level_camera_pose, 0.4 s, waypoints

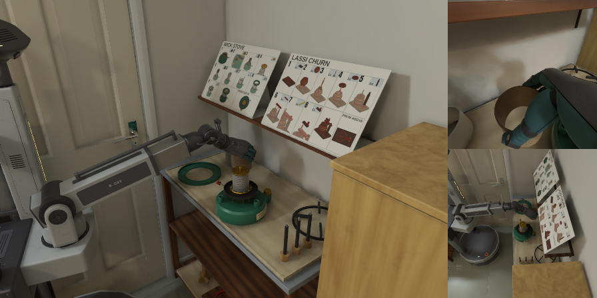R 66 651 1321, 16 75 65, 97 -1 -24, 91, tips 15 -8 122, 21 99 120, 3 97 123, -13 95 119, -28 92 103. Base. Camera 845, -1 43 90, 100 3 0
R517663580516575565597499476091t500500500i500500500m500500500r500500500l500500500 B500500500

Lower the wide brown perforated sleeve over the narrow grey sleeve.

R513644564516575565597500476076t500522502i499490502m500493500r501497501
